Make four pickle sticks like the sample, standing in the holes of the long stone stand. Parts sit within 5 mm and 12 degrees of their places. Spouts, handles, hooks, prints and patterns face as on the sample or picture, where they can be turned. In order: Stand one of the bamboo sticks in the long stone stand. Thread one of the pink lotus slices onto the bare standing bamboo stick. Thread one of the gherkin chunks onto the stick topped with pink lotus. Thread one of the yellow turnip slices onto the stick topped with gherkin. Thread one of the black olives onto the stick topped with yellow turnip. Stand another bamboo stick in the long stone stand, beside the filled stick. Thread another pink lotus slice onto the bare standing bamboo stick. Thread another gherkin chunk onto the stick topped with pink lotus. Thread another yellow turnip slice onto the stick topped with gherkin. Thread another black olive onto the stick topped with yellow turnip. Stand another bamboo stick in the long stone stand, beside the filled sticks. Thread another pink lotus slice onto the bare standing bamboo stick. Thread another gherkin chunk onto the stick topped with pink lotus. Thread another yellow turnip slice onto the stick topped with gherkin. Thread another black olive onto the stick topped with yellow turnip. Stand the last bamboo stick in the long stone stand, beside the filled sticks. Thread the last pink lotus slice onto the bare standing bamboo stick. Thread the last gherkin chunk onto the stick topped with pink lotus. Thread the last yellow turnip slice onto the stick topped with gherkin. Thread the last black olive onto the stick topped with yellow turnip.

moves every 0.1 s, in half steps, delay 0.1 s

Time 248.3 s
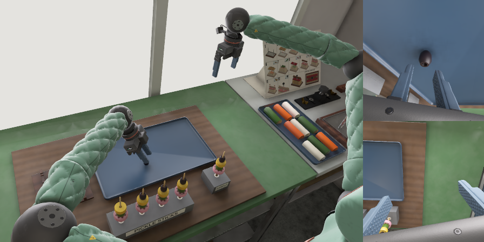C542 R562655500500600500573500569110e686620479 L492720431549587493514500599033e451640312

L498498494
hold
hold
hold
L501510497500500500497
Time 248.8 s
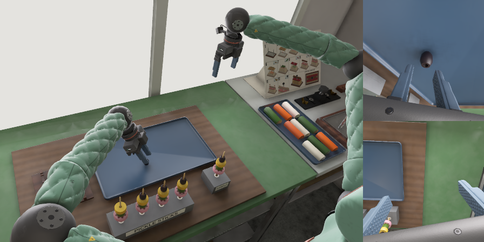C542 R562655500500600500573500569110e686620479 L492720431549587493514500599033e451640312

L501524497
L501532497502500499497
L499526498
L499514498500500500497
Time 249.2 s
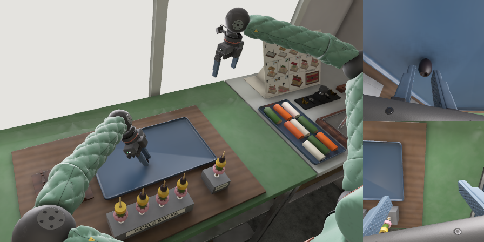C542 R562655500500600500573500569110e686620479 L492725431550587493514500599027e450643312

L501504497
L502498496500500500497
hold
L501498497500500500497
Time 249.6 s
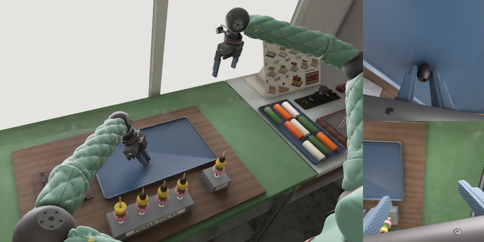C542 R562655500500600500573500569110e686620479 L492726431550587493514500599021e450644312

L499498498e504504517
hold
hold
hold
